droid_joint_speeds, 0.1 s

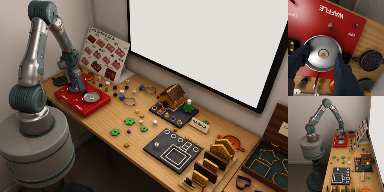R joints -37 39 118 16 21 15, 405 315 63, -2 11 -99, -11 99 12, 70. Torso joints 271. Base. Camera -215 -1058 1139, 52 57 -63, 74 -67 0

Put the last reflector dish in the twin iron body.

[0.00, 0.01, -0.01, -0.01, 0.00, 0.01, 0.45, 0.000, 0.000, 0.000, 0.00]
